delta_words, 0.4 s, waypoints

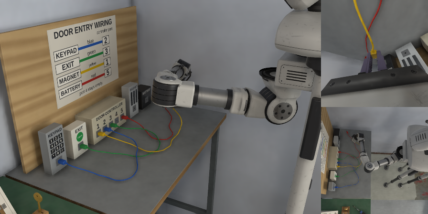R 37 604 1438, -24 87 43, -87 -1 -49, 15. Base. Camera 692, 0 40 92, 100 0 0

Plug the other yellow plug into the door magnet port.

R left 104 down 12 away 7 ccw 29 tipleft 1 close 15 B500500500
